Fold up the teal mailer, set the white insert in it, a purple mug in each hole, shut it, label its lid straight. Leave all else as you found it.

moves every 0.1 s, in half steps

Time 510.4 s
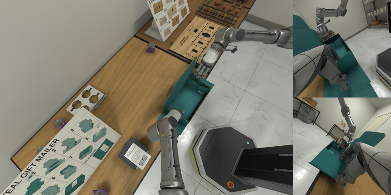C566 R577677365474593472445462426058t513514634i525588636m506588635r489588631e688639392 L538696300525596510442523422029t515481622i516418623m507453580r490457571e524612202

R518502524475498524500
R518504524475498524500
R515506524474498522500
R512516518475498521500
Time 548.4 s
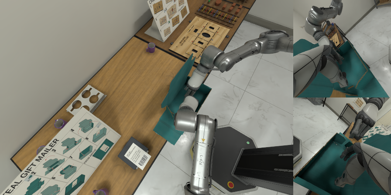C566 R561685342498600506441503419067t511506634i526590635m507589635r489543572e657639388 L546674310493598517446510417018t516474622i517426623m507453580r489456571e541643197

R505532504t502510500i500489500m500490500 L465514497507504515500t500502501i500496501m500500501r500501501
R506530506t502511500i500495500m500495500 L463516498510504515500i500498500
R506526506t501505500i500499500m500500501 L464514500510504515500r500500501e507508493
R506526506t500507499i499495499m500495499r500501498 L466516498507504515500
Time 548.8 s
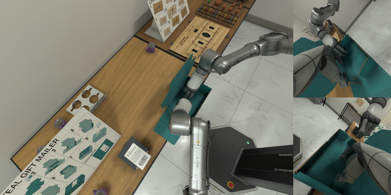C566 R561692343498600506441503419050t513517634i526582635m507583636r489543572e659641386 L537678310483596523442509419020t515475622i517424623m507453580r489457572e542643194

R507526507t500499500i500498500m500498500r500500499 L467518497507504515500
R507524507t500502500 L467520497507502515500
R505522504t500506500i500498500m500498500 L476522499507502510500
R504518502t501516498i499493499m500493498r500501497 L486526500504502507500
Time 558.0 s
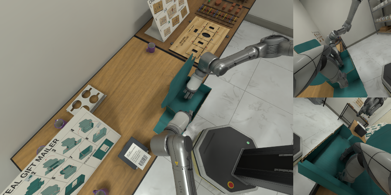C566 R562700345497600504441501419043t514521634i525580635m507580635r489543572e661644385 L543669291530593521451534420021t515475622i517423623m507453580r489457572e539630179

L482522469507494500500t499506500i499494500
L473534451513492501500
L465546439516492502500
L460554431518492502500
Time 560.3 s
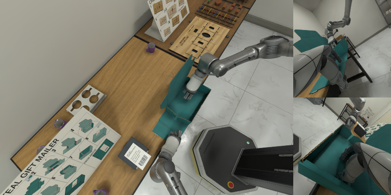C566 R562700344496600503441501419044t514521634i526582635m507580635r489543571e661645384 L535705276523587543459549423030t514482622i516417623m507453580r489457572e559647170

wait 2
Lt500498500
Ri500494500 Lt501497499
L500496500498500501500t500499500i500503500
L499492498495500503500i501505500
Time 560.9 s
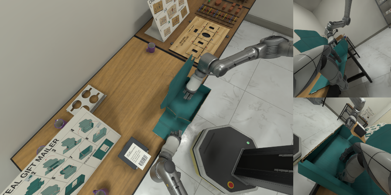C566 R562700344496600503441501419043t514521634i526581636m507580635r489543571e661645384 L535705276523587543459549423030t514482622i516418624m507453580r489457572e558647170

Ri500493500 L498492497492500505500i501505500
L498494497490502507500i501505500
L499494498488504508500i500505500
L498492497488504508500i500505500
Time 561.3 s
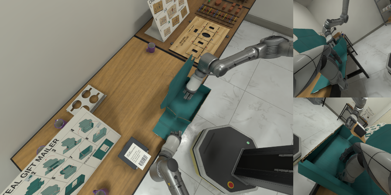C566 R562700344496600503441501419043t514521634i526581636m507580635r489543571e661645384 L534704275519591536456541420026t514482623i517425624m507453580r489457572e556643169

L499490498487506506500i500505500
L499486498489506505500i501505500
Ri500492499 L500482500492506505500i501505500
L503480501492506505500i501505500
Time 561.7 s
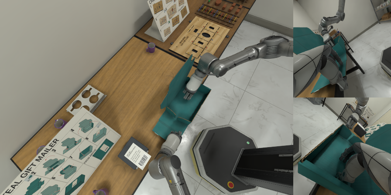C566 R562700344496600503441500419043t514521634i526581636m507580635r489543571e661645384 L534701274517595528451533419023t514482623i518431624m507453580r489457572e552640169

L502478503492504505500i500505500
L504476507493504504500i500505500
L507476507493506504500i500505500
L508478509492506505500i501505500
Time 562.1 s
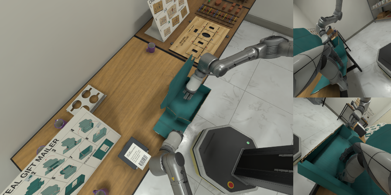C566 R561700343496600503441501419043t514521634i526581635m507580635r489543571e661645384 L534697275514596522447526419020t514482623i519437624m507453580r489457572e549636169

L509480511492504505500i501505500
L509480513492504505500i501505500e482484512
Ri499492499 L509484513492504505500t500497499i500502499e481484515
L509486513491504508500t501490498i501507496m500500498r500500498
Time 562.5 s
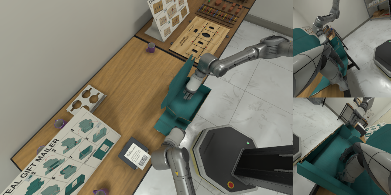C566 R562700344496600503441501419042t514521634i526579635m507580635r489543571e661644384 L536693277511598515444519420018t514482623i520443624m507453580r489457572e545633171

Ri499494500 L510488512488502510500t501482496i502513491m500500496r500500497
L510490512483502511500t502478495i504516489r500500497
Ri500499501 L510492512482500512500t501483496i502511493m500500497r500500497
Ri501501501 L510492512483500514500t501481494i502512494m500500497r500500497
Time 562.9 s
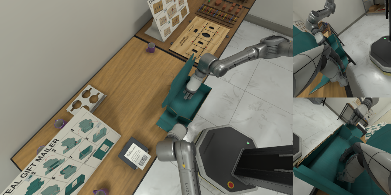C566 R562700344497600504441501419040t514521634i525574634m507580635r489543571e661644384 L537691279503600504442505419002t516472621i522453616m507453576r489456568e542631175

Ri501502502m500501501 L513484516481502515500t502478493i502512495m500500497r500500497
Ri501504502 L516472521479502516500t502477493i502512495m500500497r500499497
Ri501505502 L518462524479500516500t502478492m500500497r500499497
Ri501507501 L519458526481500515500t502478492m500500497r500499497
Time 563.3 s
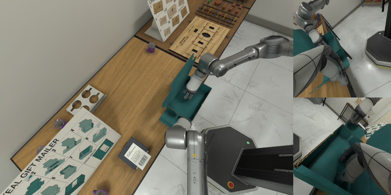C566 R562700344497600504441501419040t514521634i525574635m507581635r489543571e661644384 L540686282492599489442487420001t516470623i521453619m507453572r489456564e537629183

Ri501507501m500501500 L521460529484500513500t502479491i503513491m500500497r500499497
Ri501508501 L523464532488500510500t502479492m500499498
Ri501509501 L527468535488500508500t501479492m500499498r500499498
Ri501510501 L529472538488500508500t501480492m500499499r500499499
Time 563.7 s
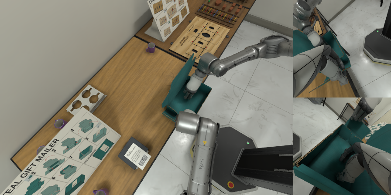C566 R562700344497600504441501419041t514521634i525576634m507582635r489543571e661644385 L544678289485597479444475421000t516469622i521453620m507452568r489454561e533628194

Ri501510502 L532478541489500509500t501480492
Ri501511502 L533484543491500508500t501481492i503514490
Ri501512503m500499501 L533488543492500505500t501481492
Ri501513502 L531494540492500505500t501480492
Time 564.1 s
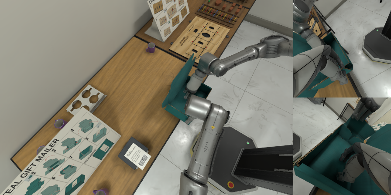C566 R562700344497600504441501419042t514521634i525576635m507582635r489543571e661644385 L551675297480594472445466424000t517468621i521454620m507452568r489454560e530629209

Rm500498500 L523500528t501480493
Ri501514502m500498500 L510500512498500504500t501480493
Ri501515502 Lt501481493
Ri501515502m500499500 L502500499500502500500t501481493
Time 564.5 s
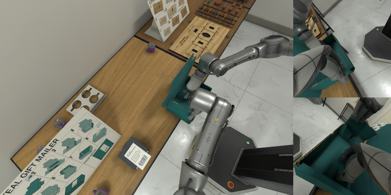C566 R562700344497600504441501419041t514521634i525577635m507580636r489543571e661644385 L553675301478593470446462425000t517467621i521453620m507452568r489454560e530630215

Ri501516502 Lt501481493
Lt500481493
Ri502517501 L496500493503500498500t500490497i501507495
Ri502517501 L488496482509500492500t500500499i500501500
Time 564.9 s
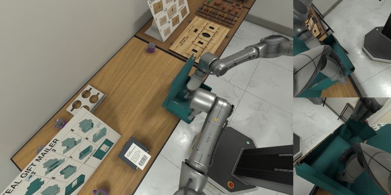C566 R562700345497600504441501419042t514521634i525578635m507580636r489543571e661644385 L553675301478593471445464425000t517467621i521454620m507452568r489454560e530630214

Ri502518501m500501500 L479492468516500487500t500501500i500499500
L471490459519500485500
Ri501518501 L465492449522500483500t500500499i500499500
Ri501519501 L459496443524498482500t500501500i500499501
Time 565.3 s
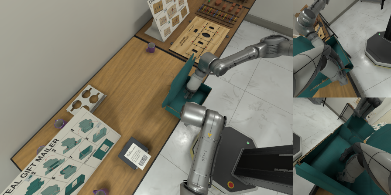C566 R562700345497600504441501419042t514521634i526578635m507581636r489543571e661644385 L548673293489598484442481421001t516470622i521452620m507452568r489454560e532628197

L459492443524498482500t499504500i499495501m500500501
L466484451521500484500t499509500i498484502m500501506r500502505
Ri502520501 L463480457522500486500t498512501i497481502m500501504r500501506
L448484460527500483500t498511505i497481502m499501507r500501507e522486438
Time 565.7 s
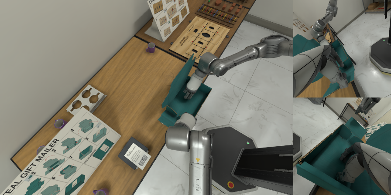C566 R562700344497600504441501419044t514521634i525582635m507581636r489543571e661644385 L540670283500600502441502419017t515478622i519437623m507453572r489455564e536623177

L436492460530502480500t497511508i497483501m499500506r500501506e526498448
Ri502516501 L429500465531502482500t497513510i498485502m500500506
L426506470531500482500t498509507i499487505r500501503
Ri502515501 L424510471533500481500t499506503m500500502
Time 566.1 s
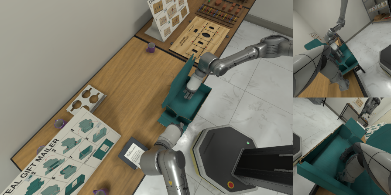C566 R562700345497600504441501419044t514521634i526583635m507581636r489543571e661644385 L526669276514596526443529423043t511494633i516416626m507453579r489456571e542624169

L430510474530502483500t500500501
L443510478525502486500
Ri501514502 L460506486518502491500t501497500
L484502494t501497498
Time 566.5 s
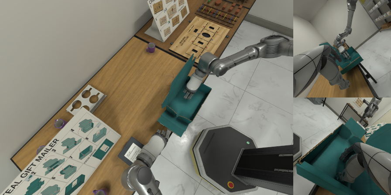C566 R562700345497600504441501419044t514521634i526582636m507581636r489543571e661644385 L513670271524586545446550432044t511493634i516413629m507453580r489457571e544631172

Ri501514501
Lt501498497
hold
Li500499501m500500501
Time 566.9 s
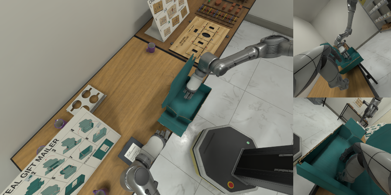C566 R562700344497600504441501419044t514521634i526581636m507581636r489543571e661644385 L513671271524586545446550432040t512489631i516413629m507453580r489457571e543631172

Lt499504501i501493504m499499512r500501505
Ri502514501 Lt498511503i504484506m498488534r499498528
Lt497516503i507483505m499457549r498476551
Ri502513500 Lt498515501i506488502m500444539r499438550
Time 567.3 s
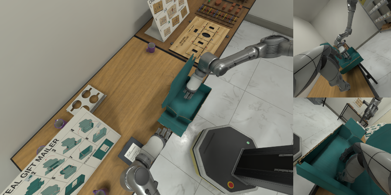C566 R562700344497600504441501419044t514521634i526581636m507581636r489543571e661644385 L513671271524586544446550432078t510504634i522394635m505425628r488444617e543631172

Ri501513500 Lt499508500i504495501m502456517r501440528
Lt499504499i502496499m502477501r501459505
Li501497499m501488499r501483498
Ri501512501
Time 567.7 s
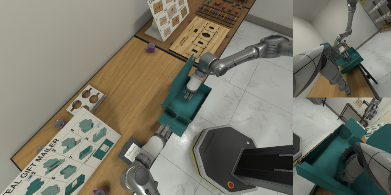C566 R562700344497600504441501419044t514521634i526582635m507581636r489543571e661644385 L513671271524586544446550432103t509510633i524392636m507389635r489388631e543631172

L500504500500498500500t500497500i501499499m500507500r500504500
L502514499498496501500t501493501i501502499m500513500r500510500
L502520499497496502500t501491501i500505499m500512500r500512500
Ri501511502 L503520498497496502500t502490500i500506499m500509500r500511500
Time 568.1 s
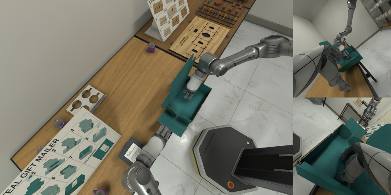C566 R562700344497600504441501419044t514521634i526582635m507581636r489543571e661644385 L513674271523587544447549430086t510502634i525397636m507401635r489399631e544632172

L503522498497494502500t502490500i500507499m500509500r500510500
L502522499497494502500t502490500i500509500m500505500r500510500
L502520499497494502500t502490500i500510500m500505500r500505500
L502520499497494502500t501496500i500505500m500505500r500504500
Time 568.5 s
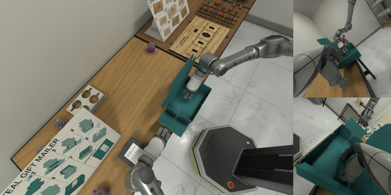C566 R562700344497600504441501419044t514521634i525581636m507581636r489543571e661644385 L513679271519588542450546427063t512489634i525409636m507409635r489410631e546633171

L502520499497496502500t501496500i500505500m500504500
Ri502511501 L502520499497496502500t500497500i500502500m500501500
L502522499497494502500t501489500i500506500m500502500
L503522498497494502500t500499500i500501500m500501500
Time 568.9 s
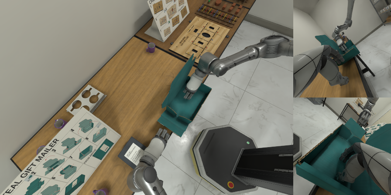C566 R562700344497600504441501419044t514521634i526581636m507581636r489543571e661644385 L513684270517590541452544424052t513482634i525413635m507413635r489412631e547634170

L502520499497496502500m500500501e503502498
Ri501511500 L503522501497494502500i500499500m500499500e502502499
L509518511500494500500e506508501
L518508524504496500500
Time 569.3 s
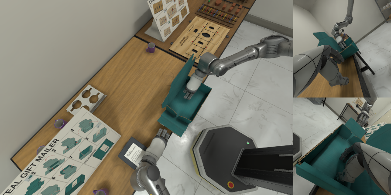C566 R562700344497600504441501419044t514521634i526581635m507581636r489543571e661644385 L514688272515590541455543422057t513486634i525412635m507412635r489412631e549635169

Ri501510501 L522498538508500497500
L525490543510500493500
L525486546515502493500
L526484548520504490500
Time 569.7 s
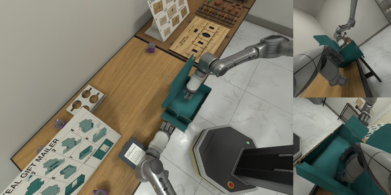C566 R562700344497600504441501419044t514521634i526581635m507581636r489543571e661644385 L520686281519585549456552427057t513486634i525412635m507412635r489412631e550640173

Ri501509502 L525482550521504489500
Rm500499500 L525482550521504489500
L527484549521506489500
L527486549520506490500e503526541
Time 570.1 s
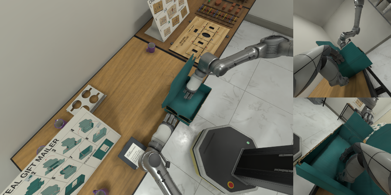C566 R562700344497600504441501419043t514521634i526581635m507580636r489543571e661644385 L526682293529574561459567438057t513486634i525413635m507413635r489412631e552648181

L527488549513506491500
Rm500501500 L527494549507506496500
L528498546502508499500
L527500545497508502500i500499500
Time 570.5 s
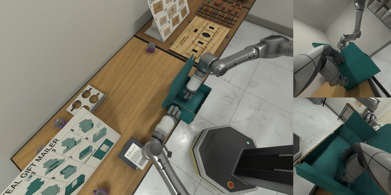C566 R562700344497600504441501419044t514521634i526581635m507581636r489543571e661644385 L531680303534571562457571443056t513486634i525414635m507412635r489412631e551651190

L524502541492506505500
L523506540486504511500i500498500
L521512536479504516500i500496500
L521514532474502519500e466468517
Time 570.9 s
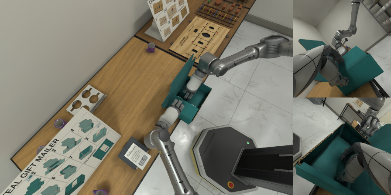C566 R562700344497600504441501419044t514521634i526581635m507581636r489543571e661644385 L536683311530580551450559437057t513486634i525413635m507412635r489412631e547649195

L516514525473500520500i500497500e465464513
L514514517473498520500
Ri501509501 L512512511471496521500
L511510510471496521500i500501500
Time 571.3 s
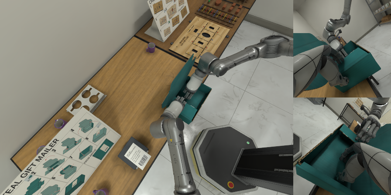C566 R562700344497600504441501419044t514521634i526581635m507581636r489543571e661644385 L538686314516593533443536426058t513486634i525411635m507412635r489412631e540642198

L509510511474498522500
L508510509474498522500m500500501
L506508506479498516500
Ri501508501
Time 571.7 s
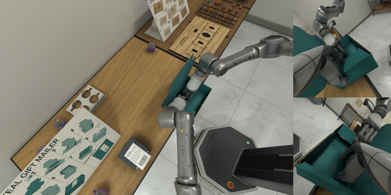C566 R562700344497600504441501419044t514521634i526581635m507581636r489543571e661644385 L539688315503599517441515421057t513486634i525412635m507412636r489412631e536637203

L500500500
L500500500
hold
Lt501497500i500503500m500504500r500503500
Lt501495500i500505500m500505500r500505500
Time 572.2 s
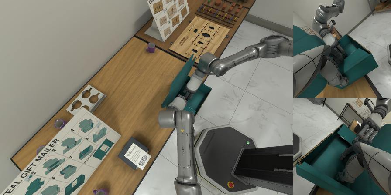C566 R562700344497600504441501419044t514521634i526581635m507581636r489543571e661644385 L539688315503599517441516421057t513486634i525413635m507413636r489413631e536637203

L502504499497500502500t500499500i500505500m500506499r500505500
L502506499495498503500i500505500m500506499r500505500
Ri501507502 L501508502493498504500t500501500i500504500m500501500r500505500
L500510500492500505500t500494500i500501500m500501500
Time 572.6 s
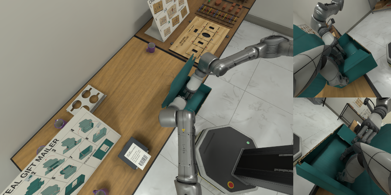C566 R562700344497600504441501419044t514521634i526581635m507581636r489543571e661644385 L539689315501599514442512420051t513486634i525419635m507417635r489419631e536637204

L500510500492500505500t501491500i500502500m500501500
Ri501508501 L500510500494500506500t500492500
L502510499494500506500t500493499i500505499m500504499r500503500
L503510501493500504500t500493499
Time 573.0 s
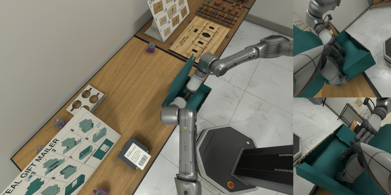C566 R562700344497600504441501419043t514521634i526580636m507581636r489543571e661644385 L539691314497600508441505419046t513481634i525420635m507418635r489422631e535637206

L501508502493500504500t500494499i500505500m500504500r500503500
L502508499493500504500t500492499
Ri501508500 L502510499495500503500t500491499i500504500
L500510500495498503500t500489498i500505499m500503499r500502500
